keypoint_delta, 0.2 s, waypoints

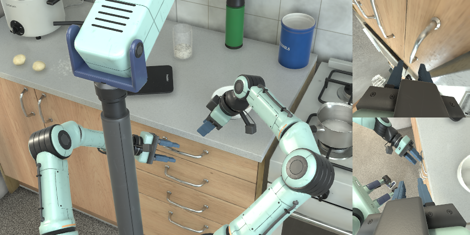R 47 962 1078, -50 83 27, 47 0 88, 32. L -59 1158 1174, 86 46 21, 29 -79 54, 40. Camera 1987, -3 65 76, 100 4 0

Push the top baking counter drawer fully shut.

R501501500500500501500500501 L480480480500500500500500500
